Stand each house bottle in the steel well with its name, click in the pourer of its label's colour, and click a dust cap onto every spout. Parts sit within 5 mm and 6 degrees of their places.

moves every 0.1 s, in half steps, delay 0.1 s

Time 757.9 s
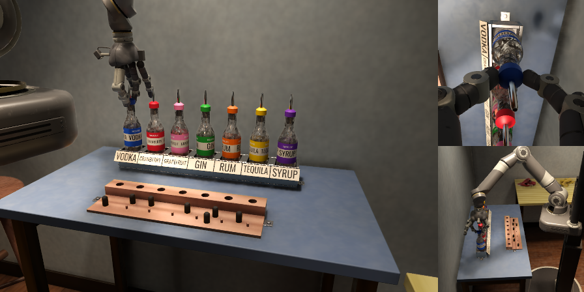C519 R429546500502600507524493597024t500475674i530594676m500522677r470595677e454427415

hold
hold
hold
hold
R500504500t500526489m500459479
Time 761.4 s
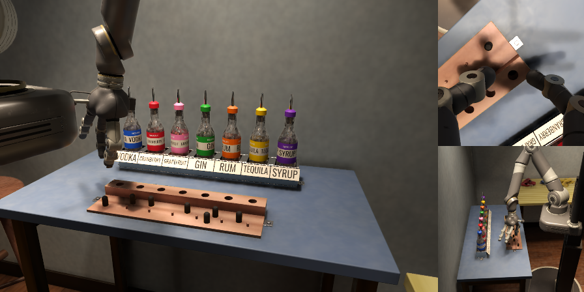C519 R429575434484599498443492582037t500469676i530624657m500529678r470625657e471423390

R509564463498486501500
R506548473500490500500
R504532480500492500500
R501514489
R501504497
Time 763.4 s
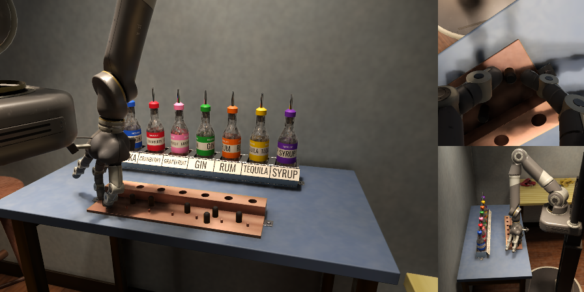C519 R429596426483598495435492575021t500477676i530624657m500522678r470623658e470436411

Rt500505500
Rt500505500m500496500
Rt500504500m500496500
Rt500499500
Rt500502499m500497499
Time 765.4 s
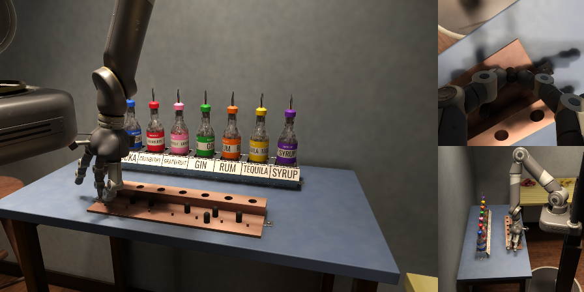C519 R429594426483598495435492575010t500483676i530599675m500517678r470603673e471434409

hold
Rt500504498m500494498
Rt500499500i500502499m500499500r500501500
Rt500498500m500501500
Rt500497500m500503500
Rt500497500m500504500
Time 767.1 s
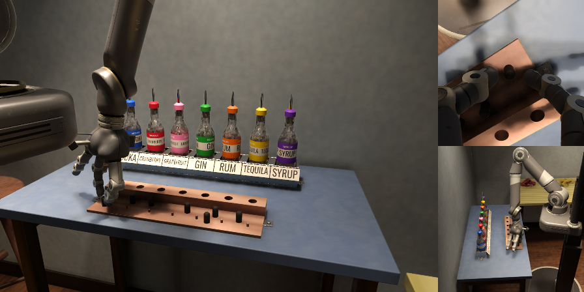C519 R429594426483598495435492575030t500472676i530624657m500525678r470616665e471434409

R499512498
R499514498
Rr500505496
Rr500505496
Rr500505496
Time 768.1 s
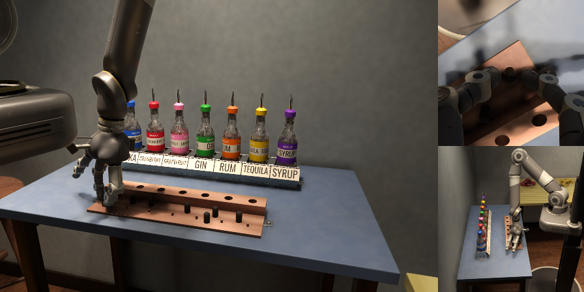C519 R429596425483598495435492575022t500477676i530625657m500522678r470624657e470435411

Rt500505500m500495500
Rt500505500m500495500
Rt500505500m500495500
Rt500502499m500498499
Rt500504498i500497502m500494497r500498502
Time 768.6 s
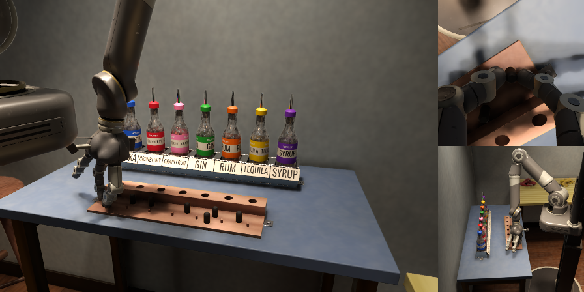C519 R429596425483598495435492575012t500482676i530625657m500517679r470624657e470435411

Rt500506497i500493506m500489495r500493506
R500492500t500507497i500493506m500488495
R500478500t500507497i500492506r500492506
R499476498i500492506m500489496r500492506
Ri500492506r500492506
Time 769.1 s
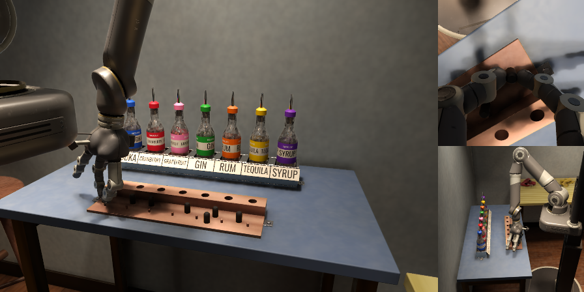C519 R429593426483598495435492575010t500483675i530616664m500516677r470617663e470434409

Ri500492505r500492505
Ri500492505r500492505
Ri500492505r500492505
R500502500i500492505r500492505
R501510502i500492504r500492505
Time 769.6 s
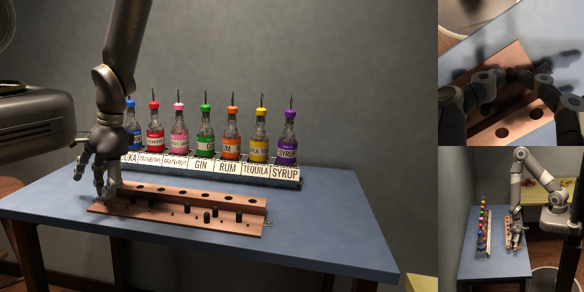C519 R429593425483598495435492575010t500483675i530604672m500516677r470605671e471433407

R500512500
Ri500496502r500496502
Ri500496502r500499500
hold
Rr500499500
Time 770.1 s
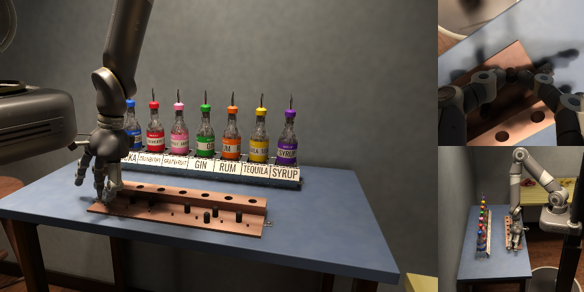C519 R429594425483598495435492575010t500483675i530595676m500516677r470598675e470434409

Rt500503499i500500499m500494498
Rt500499500i500502499m500499500r500500501
Rt500498500m500502500r500501500
Rt500497500m500503500
Rt500497500m500504500
Rt500492500i500508496m500507500r500508496
Ri500516491r500515491
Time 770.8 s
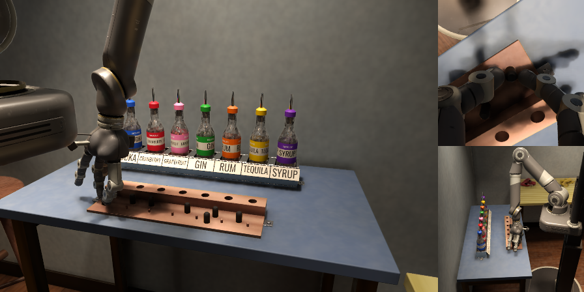C519 R429594425483598495435492575017t500479676i530597675m500520678r470598676e470434409

Ri500519489r500515490
Ri500516489r500513491
Ri500513490r500514490
Rt500499500i500506495r500511491
Ri500508493m500501500
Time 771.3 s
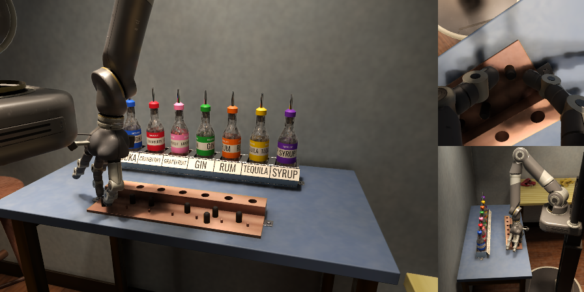C519 R429594425483598495435492575029t500473676i530618663m500525678r470619662e470434409

Ri500505496r500504497
hold
hold
R500508500
R498514501
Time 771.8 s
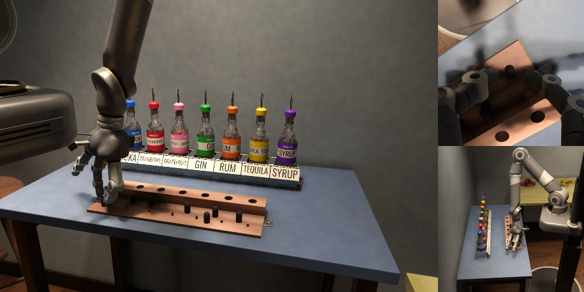C519 R429595425483598495435492575030t500472676i530624657m500526678r470625657e470434409

R498510501
hold
hold
Rt500504500m500496500
Rt500505500
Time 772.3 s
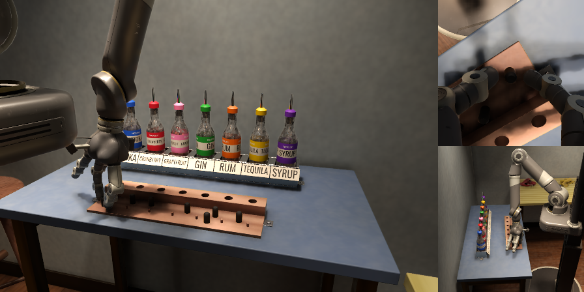C519 R429596425483598495435492575030t500472676i530624657m500526678r470625657e469435412

Rm500496500
Rt500505500m500496500
Rt500505500m500496500
Rt500505500m500496500
Rt500505500m500496500
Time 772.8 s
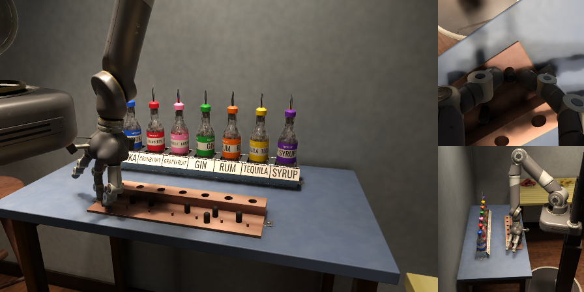C519 R429596425483598495435492575017t500479676i530624657m500520678r470625657e469435412

Rt500505500m500496500
Rt500499500m500496500
Rt500502499i500499500m500497499
Rt500504498i500496503m500493497r500497503
Rt500508497i500493506m500490496r500493506
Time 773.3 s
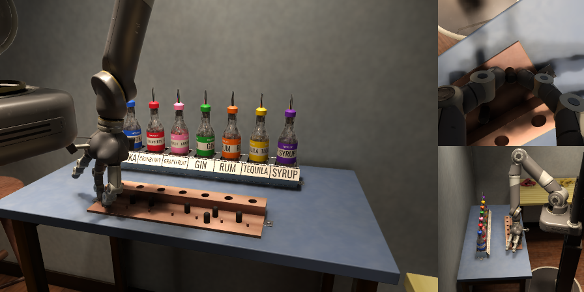C519 R429596425483598495435492575012t500481676i530623658m500517678r470625657e469435412

R500498500t500508497i500492506m500490496r500493506
R500486500t500508497i500492506m500490496r500492506
R500474500i500492506r500492506
R499482498i500492505r500492506
R499494498i500492505r500492505
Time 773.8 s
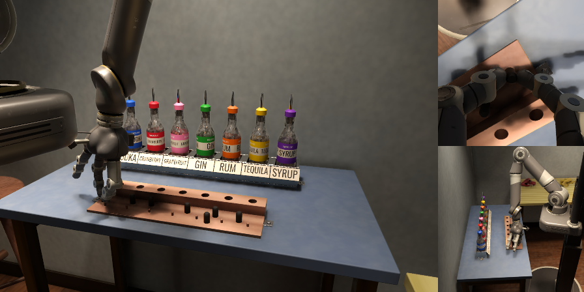C519 R429593425483598495435492575010t500483675i530613666m500516678r470614666e470433409

Ri500492505r500492505
Ri500492505r500493504
R500502500i500492505r500493504
R500508500i500491504r500494503
R500512500i500494503r500495503
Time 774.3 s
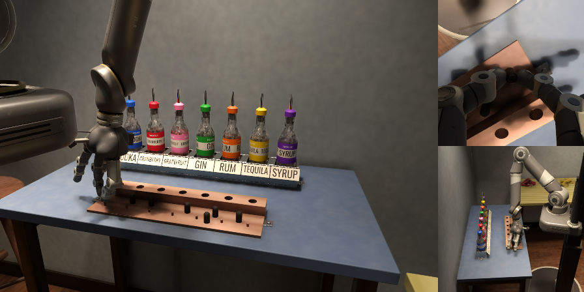C519 R429593425483598495435492575010t500483675i530601674m500516678r470603673e470433408

R500508500i500495502r500496502
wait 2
Rt500505498m500492497
Rt500502499i500501500m500497499
Rt500499500m500501500r500501500
Rt500498500m500502500
Rt500497500m500503500
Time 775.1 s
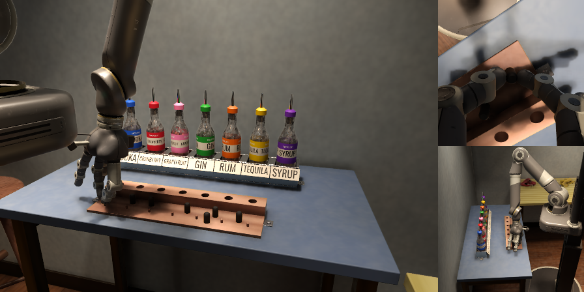C519 R429594425483598495435492575012t500482675i530596676m500517678r470598675e469434410

Rt500496500m500504500
Rt500492500i500514492m500507500r500512493
Ri500517490r500514491
Ri500519489r500514491
Ri500517488r500512491
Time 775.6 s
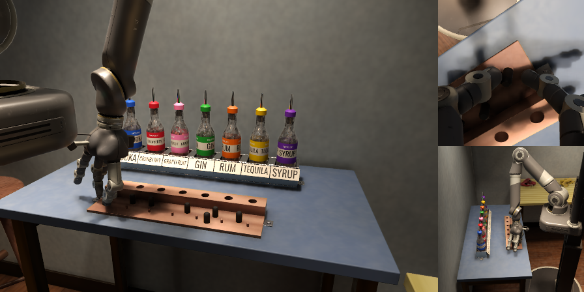C519 R429594425483598495435492575025t500475676i530606671m500524678r470607671e469434410

Ri500512491r500513490
hold
Ri500505496r500506494
hold
Ri500502498r500502498
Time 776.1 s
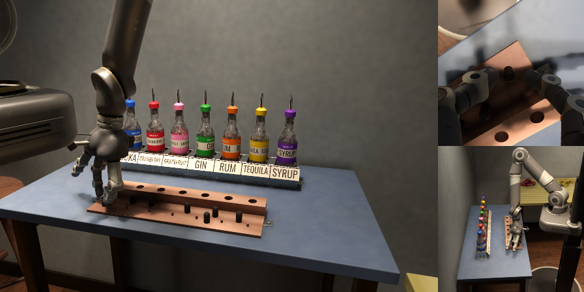C519 R429594425483598495435492575029t500473676i530623659m500525678r470623658e469434410

R500502500i500502498r500505496
R502508499r500505496
R502514499i500503497
hold
hold
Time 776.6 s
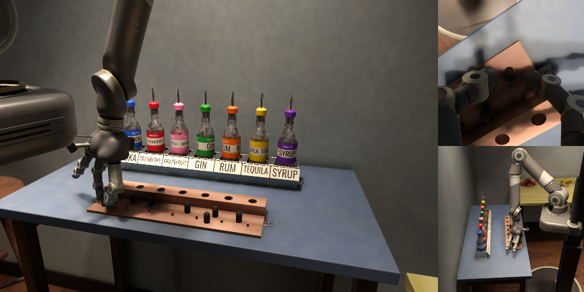C519 R429596425483598495435492575029t500473676i530622659m500525678r470625657e469435412

hold
hold
Rt500503500i500503497m500496500
Rt500504500
Rt500504500m500495500
Rt500504500i500503497m500495500
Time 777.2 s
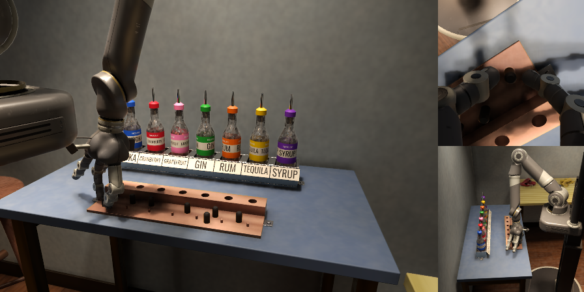C519 R429596425483598495435492575025t500475676i530622660m500523678r470624658e469435412

Rt500504500m500495500
Rt500504500m500495500
Rt500504500m500495500
Rt500504500m500495500
Rt500499500m500499500
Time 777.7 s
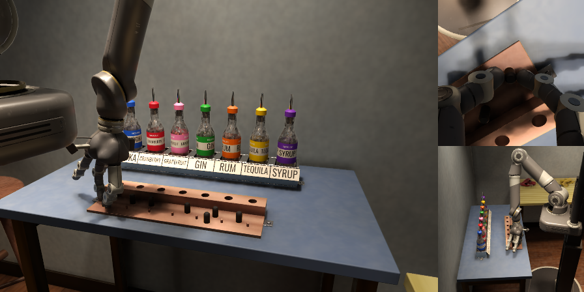C519 R429596425483598495435492575013t500480676i530621660m500516678r470624658e469435412

Rt500502499i500503498m500495498r500500499
Rt500505498i500499501m500491496r500497503
Rt500508497i500494505m500489495r500493506
R500498500i500492506r500492507
R500486500i500491507r500491507
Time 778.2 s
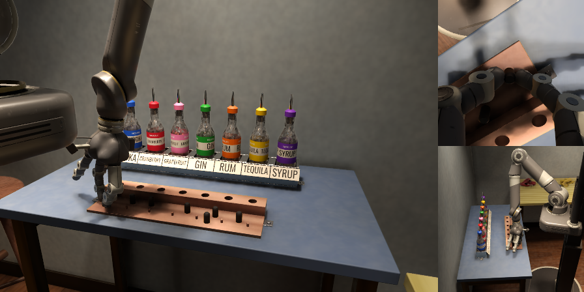C519 R429596425483598495435492575010t500481675i530619662m500514677r470619662e469435412

R500476500i500492505r500492505
R500482500i500492505r500494504
R500494500i500492505r500496503
Ri500492505r500493504
Ri500492504r500495503
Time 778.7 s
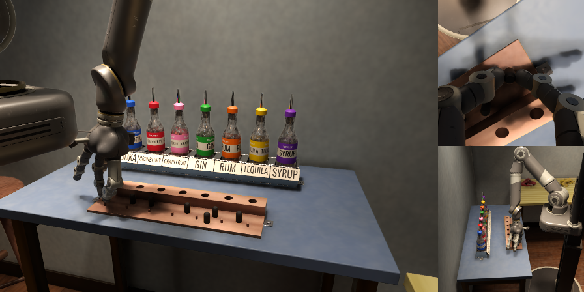C519 R429593425483598495435492575010t500481675i530606671m500514677r470609670e470432408

R501496502r500498501
R500484513500498500500i500496502r500498501
R500468525500494500500i500495502r500497501
R499450544500488500500
R499436563500486500500r500497501
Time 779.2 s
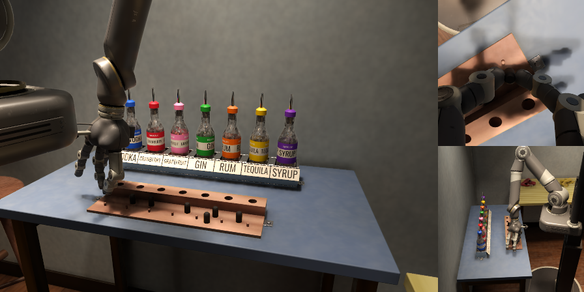C519 R429587429483598495432493573010t500481675i530597675m500514677r470601674e472431404

R498430572500484500500r500496502
R498430574500482500500r500495502e512496477
R498430574500482500500
R499430576499484503500
R497428576501484502500
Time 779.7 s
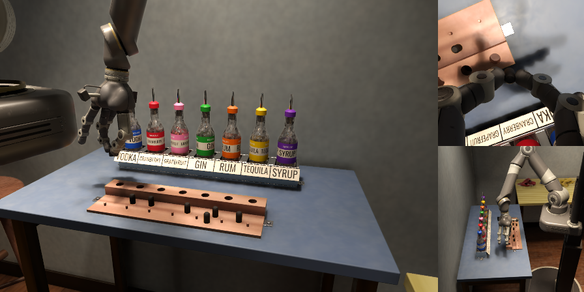C519 R429568449485599492421493561010t500481675i530595676m500514677r470595676e474428396

R499430576500482500500
R499430576500482500500
R500430578500484500500
R500430578500484500500
R499430576500482500500
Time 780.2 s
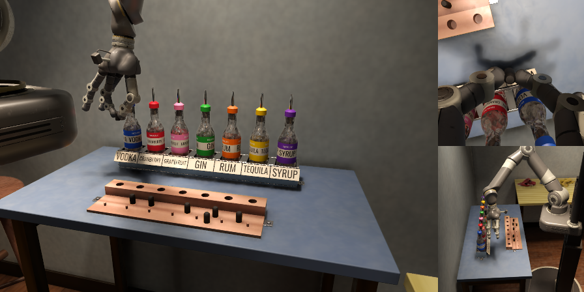C519 R428548470486598490412492548010t500481675i530595676m500514677r470595676e472428399

R499430576500482500500e484510535
R500434578499482498500e481514540
R503440581499482498500
R503450583500482500500
R503470570500484500500
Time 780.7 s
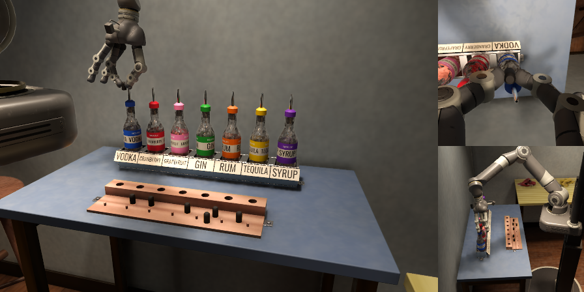C519 R428529491487598487405492531010t500481675i530595676m500514677r470595676e466431409

R504490551502488499500
R502500527
R502500508
hold
hold
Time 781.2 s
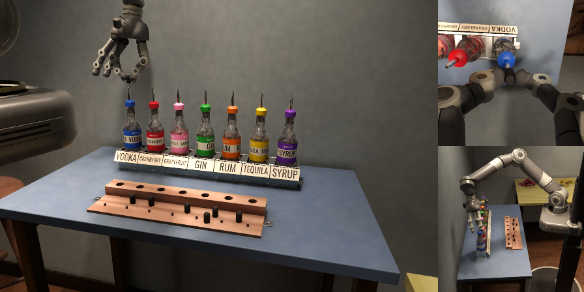C519 R429527501488598487403492525010t500481675i530595676m500514677r470595676e463435417

R499510498501500502500t500511496i500502499m500486495r500502499
R501520497499500504500t500522491i500506497m500470485r500506497
R501526497t500533482m500455470r500505498
R500528500t500534481i500501499m500452467r500501500
R499528498i500498501m500451466r500497501
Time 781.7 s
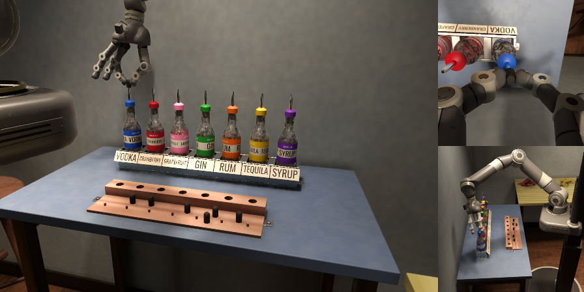C519 R429531500486598486404490525007t500483675i530600674m500514677r470600674e464437418

R499528498i500496502r500496502
R500526500r500497501
R499530498r500498501e511516507
hold
R500526500
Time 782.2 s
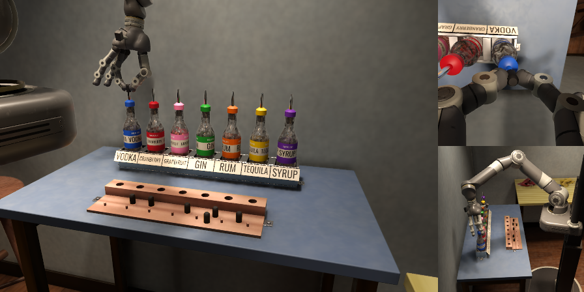C519 R429535500486598487404490525006t500486673i530596675m500515677r470596676e465439419

hold
hold
R500502500
R501484502
R499484503
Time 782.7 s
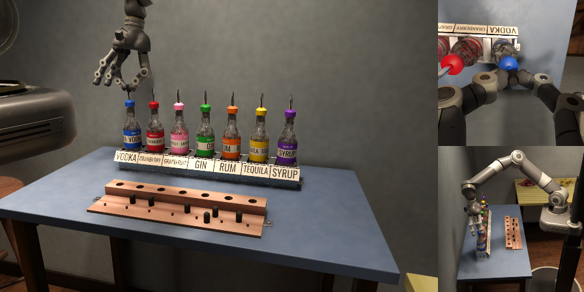C519 R429535500486598487404490525006t500486673i530596676m500515678r470595676e466439419

R499486498
hold
hold
hold
R500496500
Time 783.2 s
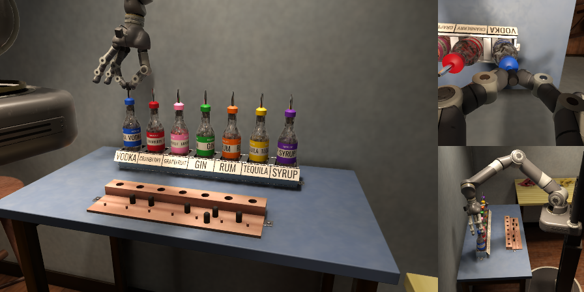C519 R429533500486598486404490525006t500485673i530596676m500515678r470595676e465438418

hold
hold
hold
hold
Rt500529485i500499501m500451467
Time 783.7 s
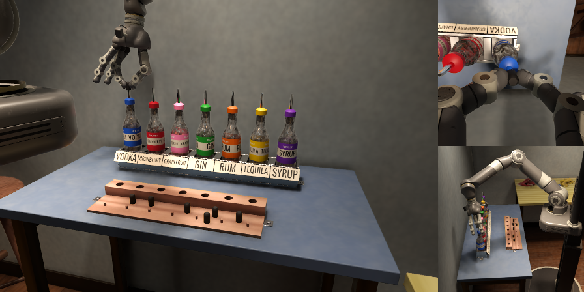C519 R429533500486598486404490525006t500485673i530596676m500515678r470595676e465438418

R500502500t500514494i500499500m500474488
R500508500t500500499i500500499m500499500
Rt500499500i500501500m500501500
Rt500498499i500501500m500502499
Rt500497500m500503499
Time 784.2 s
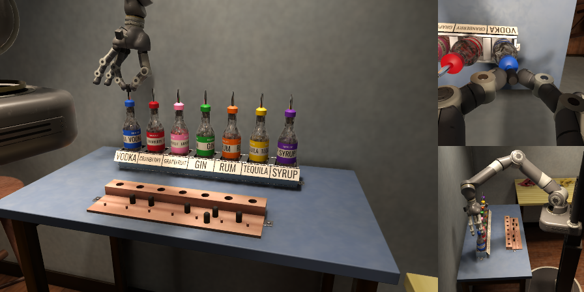C519 R429534500486598486404490525011t500483674i530596675m500518679r470595676e465438419

R500494500t500494500i500509495m500505499r500510495
R500482500t500492502i500517490m500505500r500517491
R499470498t500495502i500520488m500503500r500517490
R499462498i500519488r500516489
R501460496t500499501r500514489
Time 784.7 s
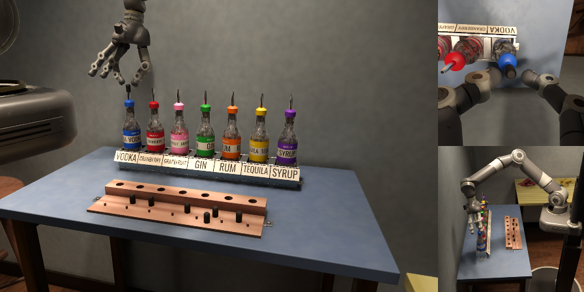C519 R429530500486598487404490525024t500476675i530613666m500523678r470611668e464437418

R507484481500498500500i500508494r500511492
R513514460502496499500i500504496r500507494
R519536441504496499500i500503498e532486454
R523546426504494499500e536486447
R524554417504494499500r500505496e532484442
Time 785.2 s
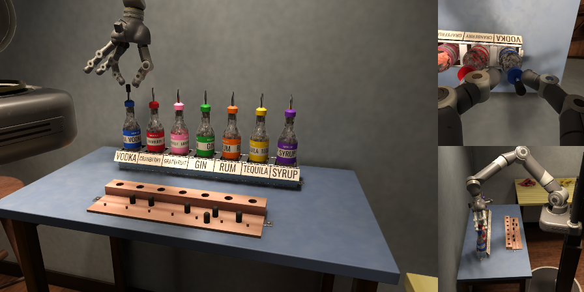C519 R432531490487599488403490522024t500475676i530624658m500523678r470621660e467432410

R525558414506494498500r500505496e529484440
R527558412506492498500e527486441
R527558412504492499500e524490444
R527560414504494499500e522494449
R528562416504494499500e520496452
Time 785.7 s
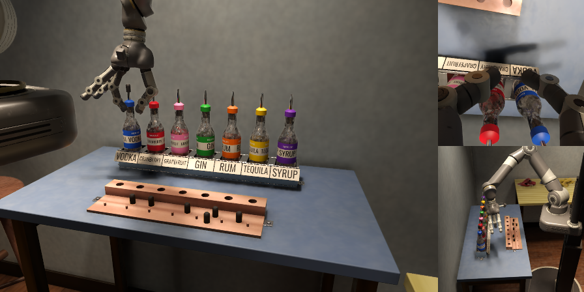C519 R439548466490599492401491515024t500475676i530625657m500523678r470624657e475428394

R528564418504494499500e520498456
R529566419504494499500e520502462
R531570425506492498500e520506471
R535574430506494498500e521514481
R536576434504494499500e523518486
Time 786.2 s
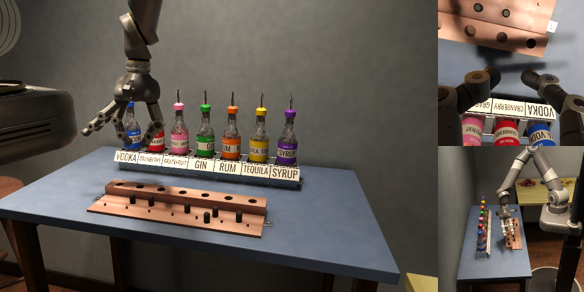C519 R447567444492600497401492508024t500475676i530624657m500523678r470625657e481428382

R538576435504494499500e524522488
R538570440504496499500e521522493
R532562448504496499500e520522496
R524546463e516518499
R517530476501498497500e511512501
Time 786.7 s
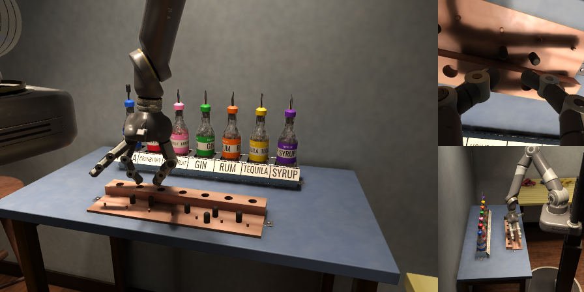C519 R457586428492600500400492503024t500475676i530624657m500523678r470625657e487434380

R509514489e504506501
R503504497e499500503
hold
hold
R498518501
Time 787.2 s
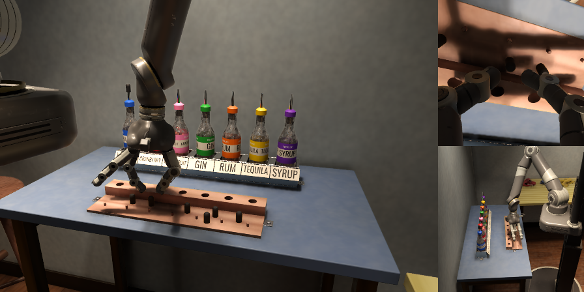C519 R459589426493600500400493502024t500475676i530624657m500523678r470625657e489436380

R498536501
R498536501
R498524501
R497512499
hold
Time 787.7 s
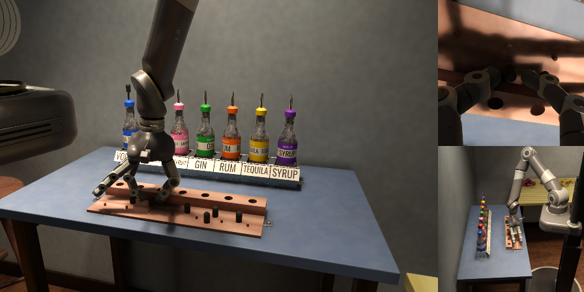C519 R458596426493600500400493502024t500475676i530624657m500523678r470625657e491441385

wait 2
Rt500504500m500496500
hold
Rt500504500m500496500
Rt500504500m500495500
Rt500504500
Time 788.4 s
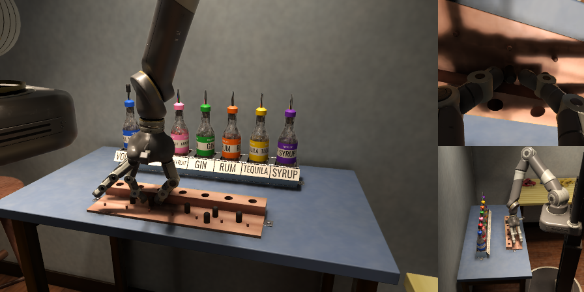C519 R458596426493600500400493502017t500479676i530624657m500519678r470625657e491442385

Rt500504500m500495500
Rt500499500m500499500
Rt500502499i500499501m500495498r500499501
Rt500505498i500494505m500491496r500496504
Rt500508497i500493506m500489495r500492507
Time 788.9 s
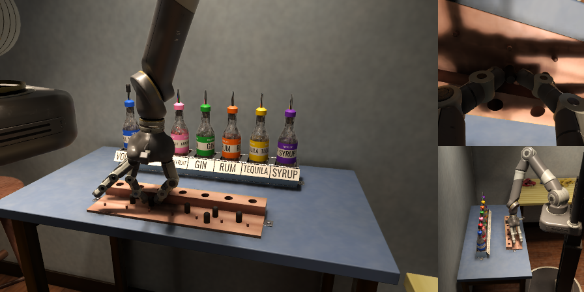C519 R458596426493600500400493502012t500480676i530624657m500516678r470624657e491442385

R500492500i500492506m500490496r500492507
R500478500i500492506r500492507
R500476500i500492506r500491507
Ri500492505
Ri500492505r500495503
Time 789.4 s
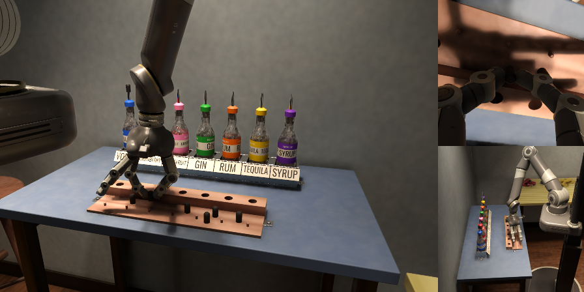C519 R458592426493600500400493502010t500482675i530612667m500515677r470612668e490439383

Ri500492505
Ri500492505
R499490504i500492505
R499474515
R497456530500502500500
